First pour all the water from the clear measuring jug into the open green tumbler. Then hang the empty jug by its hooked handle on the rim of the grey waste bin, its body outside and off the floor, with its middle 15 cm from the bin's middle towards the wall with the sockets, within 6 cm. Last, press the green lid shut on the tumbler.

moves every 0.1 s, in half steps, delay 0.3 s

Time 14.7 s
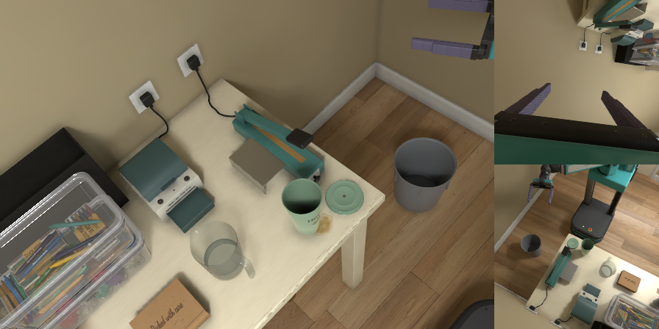C557 R559683443411507545455496411128e621678386

hold
R495500498502498499500
R486498494504498495500
R469498489508494489500
R453496484512490485500
R437496479518488482500
R427498473522486477500
R422500469524484474500
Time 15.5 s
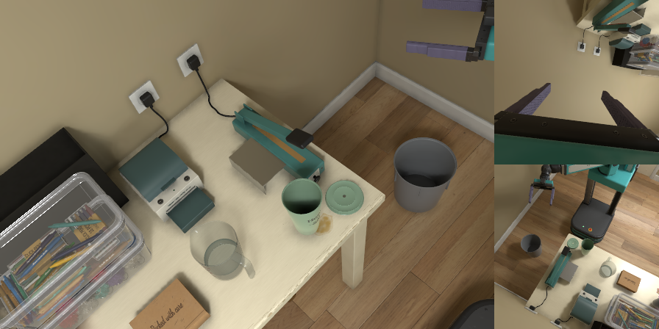C557 R555683441410510543457502410128e619677386

R423502466524484474462
R425502465524482476500
R427504464524482476500
R430506462524482476500
R432508461525482478500
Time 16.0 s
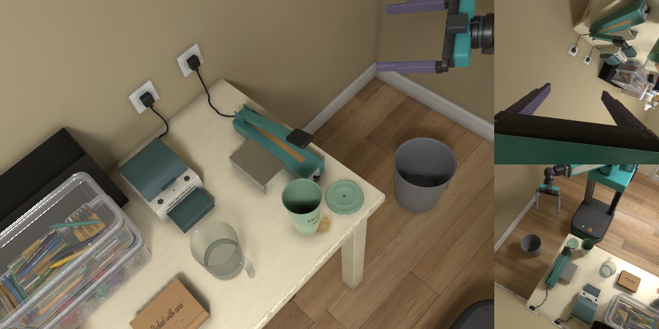C557 R535683433409522534473529408128e604670386

R434510460525482478500
R434512460525482478500
R437514458525480478500
R439516457526480480500
R441518457526480480500
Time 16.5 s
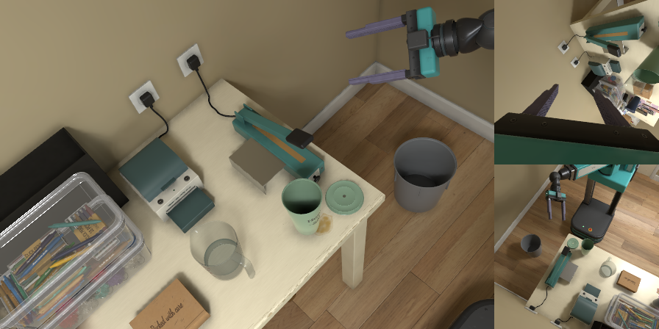C557 R516685423410536525497553415090e588664383

R443520456526480480500
R445520456526480480500
R447522455526480480500
R449524455526480480500
R449526455526480480500
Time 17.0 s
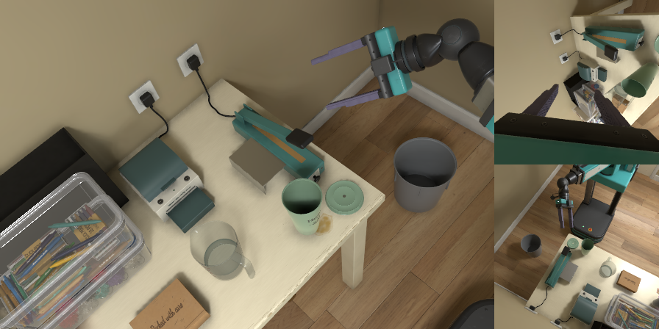C557 R500690412414548519523569432090e573660377

R451528454524478481500
R454530452524478481500
R456530451524478481500
R458530450524478481500
R460532451525478482500
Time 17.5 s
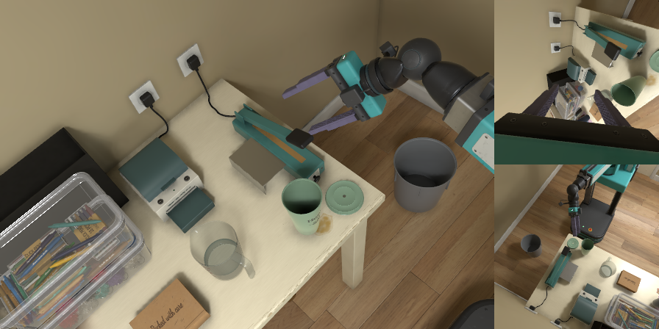C557 R487697400421559516548576456090e558659370

R463536452525476482500
R463536452524476481500
R465536451524476481500
R467536450523476483500
R468538449523476483500
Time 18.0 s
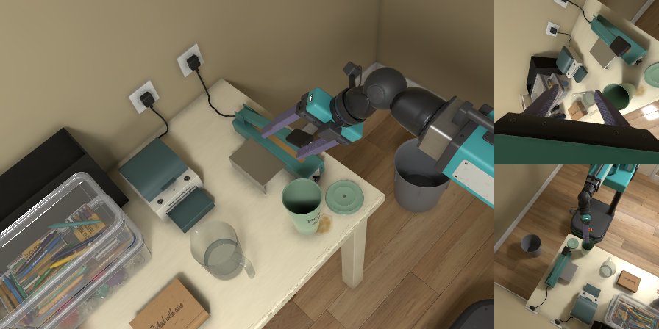C557 R476706387429569515567572485090e544661360

R471540450523476483500
R473540449523476483500
R476540450522476482500
R477542449522474482500
R477544449523474483500
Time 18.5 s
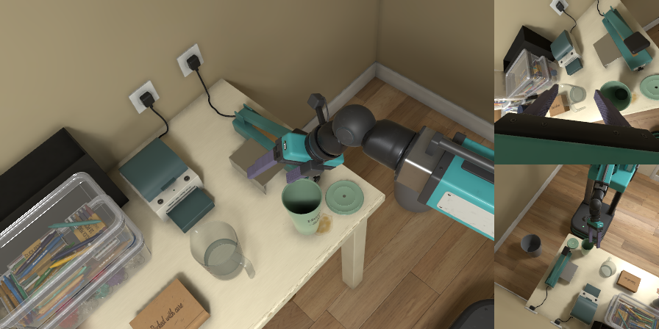C557 R467716373438577516578560517090e531664348

R480542449523474483500
R482542448522474482500
R485544449522474482500
R486544448521474484500
R488546447521474484500
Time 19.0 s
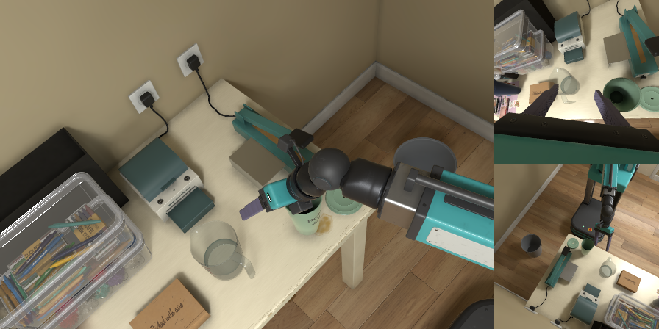C557 R461727359447582519579540546090e521670335

R489544449521474484500
R490546451521472484500
R494542454519474485500
R496538457518478486500
R497528468512484489500
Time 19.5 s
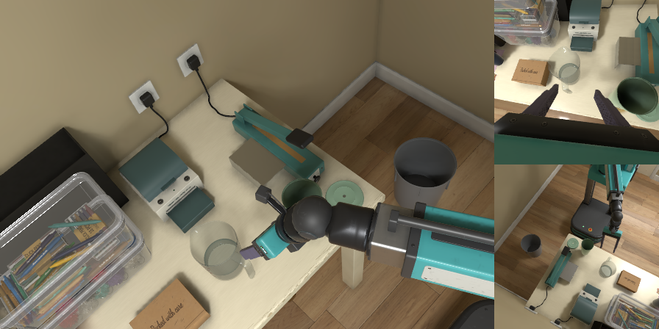C557 R457740346454585525569516571090e513678321

R498518479507488492500
R499510489504494495500
hold
hold
hold
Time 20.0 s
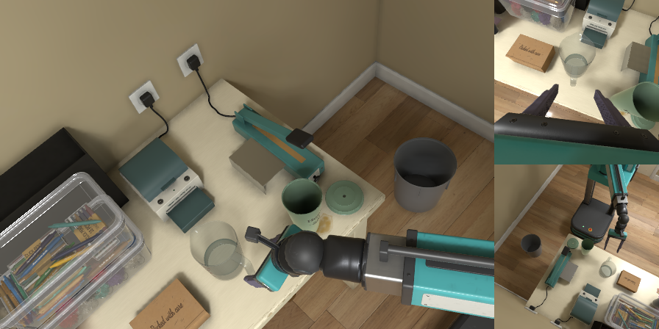C557 R456747337459587528557500582090e509685311

R500500500
hold
R500500500
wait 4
R496508502
R492516502500498500469
R487530505
R480544506
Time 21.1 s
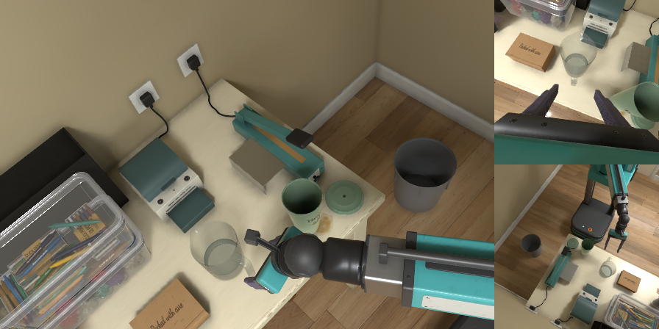C557 R456748337459587529557500582090e509685310

R475554509
R473556510
R476554510
R480550508500498500500
R482542509
